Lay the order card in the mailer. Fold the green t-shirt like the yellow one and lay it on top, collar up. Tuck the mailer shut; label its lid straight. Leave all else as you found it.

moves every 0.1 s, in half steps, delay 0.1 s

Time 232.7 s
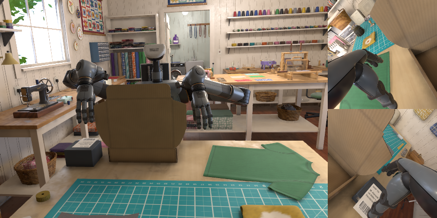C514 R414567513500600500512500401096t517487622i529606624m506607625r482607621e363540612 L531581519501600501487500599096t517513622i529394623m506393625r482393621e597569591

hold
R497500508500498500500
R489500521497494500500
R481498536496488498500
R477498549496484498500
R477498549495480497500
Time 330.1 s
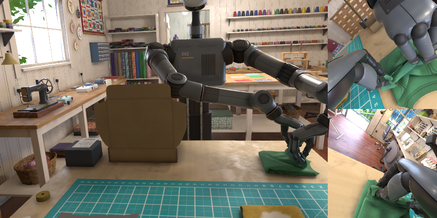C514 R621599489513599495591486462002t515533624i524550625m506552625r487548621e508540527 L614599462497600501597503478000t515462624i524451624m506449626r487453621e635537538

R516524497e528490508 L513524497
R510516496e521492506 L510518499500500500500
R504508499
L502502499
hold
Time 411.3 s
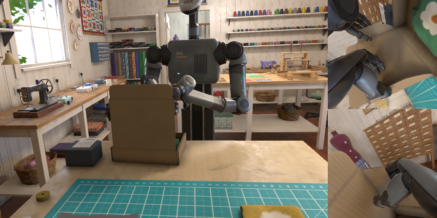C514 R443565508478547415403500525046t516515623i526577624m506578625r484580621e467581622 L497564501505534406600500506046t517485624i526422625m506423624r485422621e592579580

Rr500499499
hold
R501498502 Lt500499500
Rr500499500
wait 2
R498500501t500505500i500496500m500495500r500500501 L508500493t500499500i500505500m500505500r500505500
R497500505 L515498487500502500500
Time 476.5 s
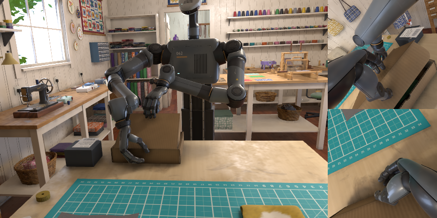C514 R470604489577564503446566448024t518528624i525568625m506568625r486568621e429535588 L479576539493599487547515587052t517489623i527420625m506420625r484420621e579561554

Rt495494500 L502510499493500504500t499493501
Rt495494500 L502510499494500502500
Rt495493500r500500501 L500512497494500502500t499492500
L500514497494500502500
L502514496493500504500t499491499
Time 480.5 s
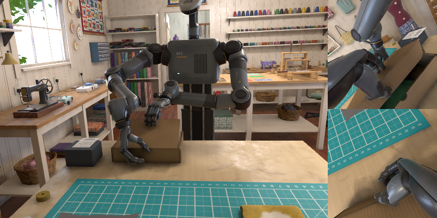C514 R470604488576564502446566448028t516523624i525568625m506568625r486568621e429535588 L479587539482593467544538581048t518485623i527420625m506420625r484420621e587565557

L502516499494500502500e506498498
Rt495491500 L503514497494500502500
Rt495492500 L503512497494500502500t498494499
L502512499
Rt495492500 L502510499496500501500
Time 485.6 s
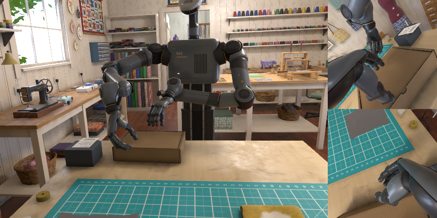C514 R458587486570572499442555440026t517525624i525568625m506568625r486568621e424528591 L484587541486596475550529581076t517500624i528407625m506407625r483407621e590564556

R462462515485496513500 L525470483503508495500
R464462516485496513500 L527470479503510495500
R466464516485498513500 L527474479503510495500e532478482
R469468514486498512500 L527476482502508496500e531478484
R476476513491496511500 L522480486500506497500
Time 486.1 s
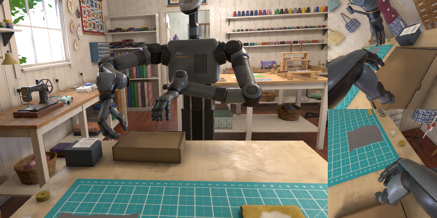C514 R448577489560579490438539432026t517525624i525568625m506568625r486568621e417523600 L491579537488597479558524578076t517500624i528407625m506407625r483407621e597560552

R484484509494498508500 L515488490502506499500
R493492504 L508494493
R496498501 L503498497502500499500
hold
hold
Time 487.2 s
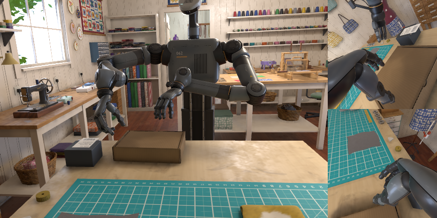C514 R445574490557581487437533430041t517511626i527585627m506552610r487555612e415520604 L494577535489597480561522576076t517500624i528407625m506407625r483407621e601558551

Ri501509498m500497484r500496471
Rm500499494r500499490
Ri500501500m500500496r500500496
hold
Rr500501498
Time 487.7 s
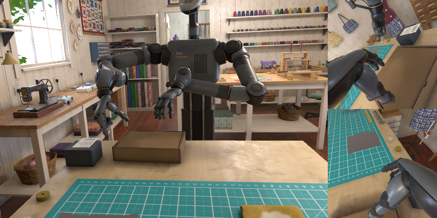C514 R445574490557581487437533430070t517488622i529605624m506543577r487539569e415520604 L494577535489597480561522576076t517500624i528407625m506407625r483407621e601558551

hold
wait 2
R492498509494498505500t500507502i500498501 L505498496500502500500i500501500m500501500r500502500
R483496517488496511500t500514502i499493501 L509498489500504497500t500497500i500504500m500505500r501506500
R477494528483496514500t500518501i499489501 L515496484502508496500
R472492535479496518500t500513500i499488500 L518494481502510496500t500497500i500504500m500505500r501506500
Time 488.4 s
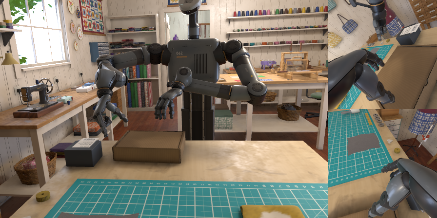C514 R443574492554583485437528428063t517494623i529602625m506544575r487540567e414520607 L495577534490598480562522575074t517499624i528409625m506408625r483409621e603557551

R469492538479496521500t500511500i499488500 L521494482503510495500t500497500i500504500m500505500r500505500
R469494538479494521500t500512500i499488500e486478557 L520494480505510496500t500497500i500504500m500505500r500505500
R469494538477494520500t500515500i499487500 L521494479503510497500i500504500m500505500r500505500
R471494536477496520500t500513500i499488500 L520494477502510496500t500497500i500505500m500505500r500505500
R471494536479496521500t500509500i499488500 L520494480503508495500t500497500i500505500m500505500r500505500
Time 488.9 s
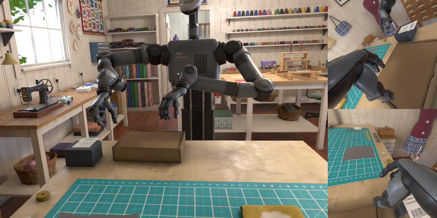C514 R434572501538587470438500422031t517515624i527582625m506544575r487540567e410515622 L500575529492598484570517570062t517495624i527415625m506417625r484418621e610553549

R468496536477494523500t500495500i500498500 L520494480503508495500t500497500i500505500m500505500r500505500
R469498538476494521500t501502499i500494499m500500499r500500499 L520494480503510495500t500497500i500505500m500505500r500505500
R472502538477494520500t500499500i500498500m500500501r500500501 L520494480502510496500t500497500i500505500m500505500r500505500
R473506537477494520500t500504500i500496500r500500501 L521494479502510496500t500496500i500505500m500505500r500505500e523472493
R475510535476496521500t500500501i500499500m500500501 L520496480503510495500t500496500i500505500m500505500r500505500
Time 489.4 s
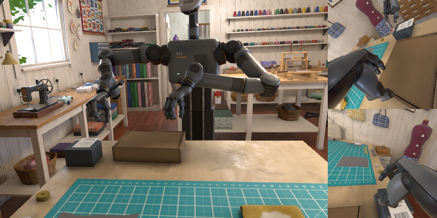C514 R426571511523585453445472422019t517522623i526571624m506544574r487540566e409515637 L506574523495599487576512563051t517491624i526423625m506424625r485425621e616548548

R478514535476496521500t500508499i499492499m500500498r500500498 L517496480503510495500t500496500i499505500m500505500r500505500
R476514537477496520500t500501500i500499500m500500499r500500499 L517496483503508497500t500495500i499505500m500505500r500505500
R473514537477494520500t500506499i499495499 L514494485503506497500t500494500i499506500m500506500r500504500
R473514537476494521500t500499501i500502501m500500501r500500501e559618568 L511496491t500494500i499506500m500506500r500504500
R475512532479498518500t500499500 L505498496500502500500t500494500i499506500m500506500r500504500
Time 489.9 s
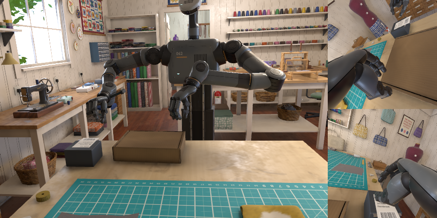C514 R421573519510577437457446427013t517526623i525567624m506544574r487540566e415531653 L511573519498599490582507557036t517484624i526430625m506432625r486433621e620542547

R478510527483498514500 L502500499t500494500i499506500m500506500r500504500
R480510523485498513500 Lt500493500i499506500m500506500r500505500
R480516526486498515500 Lt500493500i499506500m500506500r500504500
R481518527485498516500 Lt500493500i500505500r500505500
R483520529482498516500 Lt500493500
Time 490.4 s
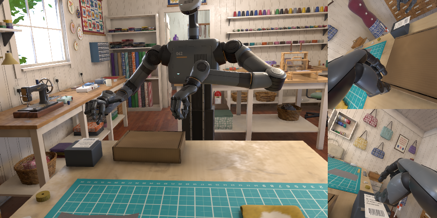C514 R415576527501567426469430436014t517525623i525568625m506544575r487540567e443566662 L511573518498599490582507556017t517475624i525440625m506442625r486439621e621542547

R484528527480496517500 Lt500493500
R484540527480494520500 Lt500493500r500501500
R487550525479494521500e567522455 Lt500496499i500502499m500500499
R487554519477496520500e538512464 Lt500497500i500501500
R487554506479498518500e512506465 Lm500499500
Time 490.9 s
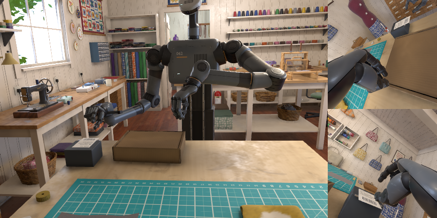C514 R410585534495552415485415449015t517525623i525568625m506544575r487540567e472581650 L511573518498599490582507556005t517465624i524443625m506444625r487443621e621541547

R490552495486498515500e495504470 Lt499499500
R492540488492498509500e487502476
R497524487e487502485
R498510491500500503500e492500494
R500504497
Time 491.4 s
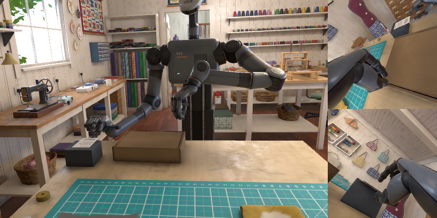C514 R408596533492540409495408460015t517525623i525568625m506544575r487540567e472583643 L511573518498599490582507556003t517463624i524444625m506443625r487443621e621542547

hold
hold
R499500498499500493500
R497500497499500487500e494498505
R498500494498502480500e488496511
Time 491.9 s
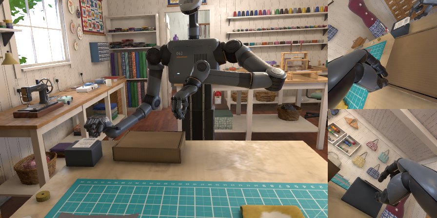C514 R408596532492540409494408460015t517525623i525568625m506544575r487540567e472583643 L511573518498599490582507556003t517463624i524444625m506443625r487443621e621541547

R496500493499502474500
R498500491499502474500e488498511
R498500491499502474500
R498502491499502474500
R496500490498502473500
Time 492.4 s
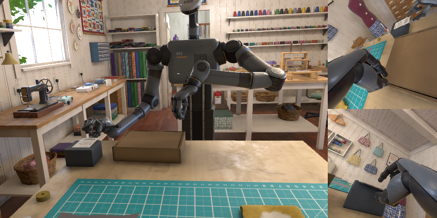C514 R407596530500540409474412461015t517525623i525568625m506544575r487540567e469582645 L511573518498599490582507556003t517463624i524444625m506443625r487443621e621542547

R497500484497502476500
R498500480499502477500
R497502479500502482500
R497502481499502487500
R498500486498500491500
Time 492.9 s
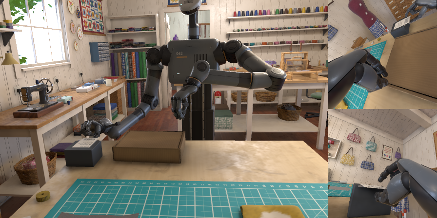C514 R407597526507538408455419463015t517525623i525568625m506544575r487540567e469582642 L511573518498599490582507556003t517463624i524444625m506443625r487443621e621541547

R499500490499500493500
R499500496
hold
R500498500
hold
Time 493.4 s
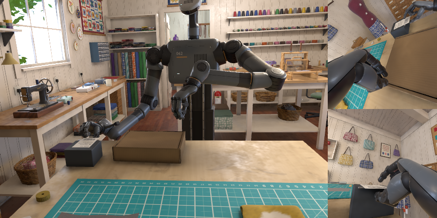C514 R407597523509538408450421463015t517525623i525568625m506544575r487540567e468582640 L511573518498599490582507556003t517463624i524444625m506443625r487443621e621542547

R500500500t500502501i500496500
Rt500505501i499494500
Rt500505500i499494500
Rt500506500i499494500
Rt500506500i499494500
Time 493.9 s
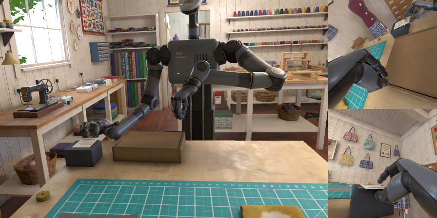C514 R406597523508538408451421463008t517528624i525563625m506544575r487540567e468582640 L511573518498599490582507556003t517463624i524444625m506443625r487443621e621542547

Rt500505500i499493500
Rt500506499i499493499
Rt500506499i499493499
Rt500505500
Rt500504500
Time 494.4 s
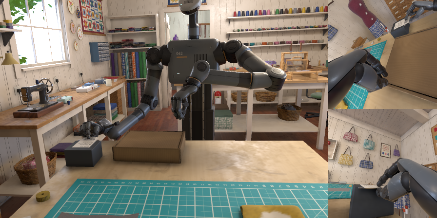C514 R406597523508538408451421463000t517537623i524553625m506544575r487540567e468582640 L511573518498599490582507556003t517463624i524444625m506443625r487443621e621542547

Rt500500499
Rt501504498i500494497m500500498r500500498
Rt501506497i499491496m500500497r500500497
hold
Rm500500497r500500497
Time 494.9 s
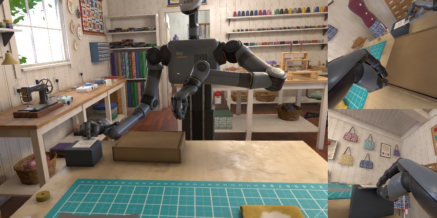C514 R406597523509538408451421463000t517539623i524551624m506544573r487540565e468582640 L511573518498599490582507556003t517463624i524444625m506443625r487443621e621542547

Rm500500497r500500497
Rt501505499m500500497r500500497
Rm500500497r500500497
Rm500500497r500500497
Rm500500497
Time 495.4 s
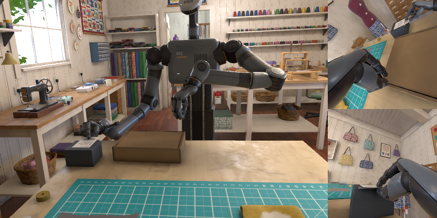C514 R407597523508538408451421463000t517539623i524551624m506544569r487540561e468582640 L511573518498599490582507556003t517463624i524444625m506443625r487443621e621542547

Rm500500497r500501498
hold
Rm500501498r500501499
hold
R500498500r500501499
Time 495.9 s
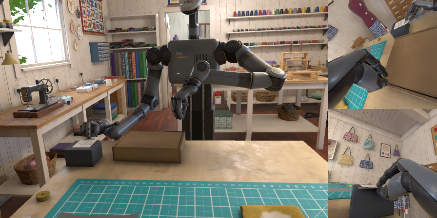C514 R407597523508538408450421463000t517539623i524551624m506545564r487541558e468582640 L511573518498599490582507556003t517463624i524444625m506443625r487443621e621542547

R500494500
R499490498
R499488498
R500488497
R500488500
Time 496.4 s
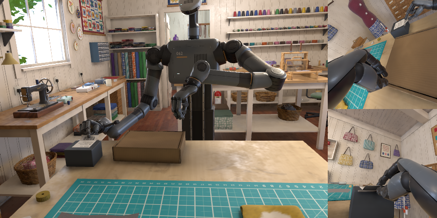C514 R406595523508538408450421463000t517539623i524550624m506545564r487542557e468582641 L511573518498599490582507556003t517463624i524444625m506443625r487443621e621542547

R500488500i500495498m500500499r500501499
R500488500i500497499r500501500
R500488497t502504499m500500501r500500501
R500488497t501503499i500498499
R500488497t501502499i500498499m500499503r500499502
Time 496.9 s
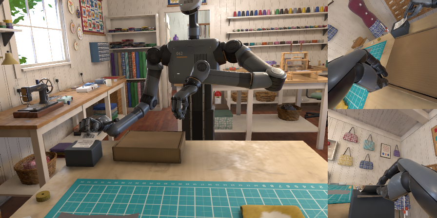C514 R406592522508538408450421463000t517539623i524550624m506545564r486543557e467582641 L511573518498599490582507556003t517463624i524444625m506443625r487443621e621541547

R499488498m500499503r500499503
R500486500m500499503
R500486500
R500488497
R500488497
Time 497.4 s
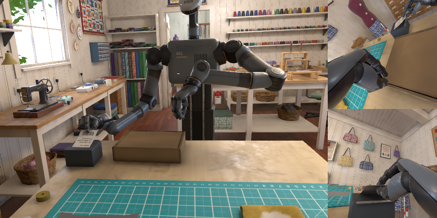C514 R406588522508538408451421463000t517539623i524550624m506544568r487542560e466582642 L511573518498599490582507556003t517463624i524444625m506443625r487443621e621541547

R500488497
R500490500
R500490500
R500488500
R500486500
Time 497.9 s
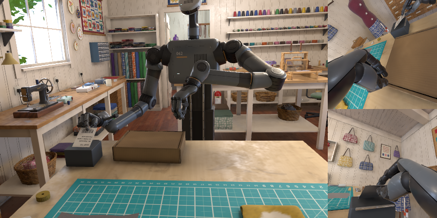C514 R406585521508538408450421463000t517539623i524550624m506544568r487542560e466581643 L511573518498599490582507556003t517463624i524444625m506443625r487443621e621542547

R500488500
R500490500
R500488500
R501488502
R501488502
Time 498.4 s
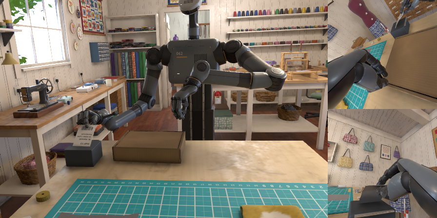C514 R406582521508538408451421463000t517539623i524550624m506544568r487542560e465581644 L511573518498599490582507556003t517463624i524444625m506443625r487443621e621542547

R501490502
R501488502
R500488500
R500488500
R498490501
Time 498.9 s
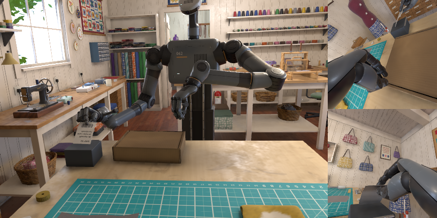C514 R406579521508538408450421463000t517539623i524550624m506544568r487542560e464581645 L511573518498599490582507556003t517463624i524444625m506443625r487443621e621542547

R500492503
hold
hold
R500498500
hold
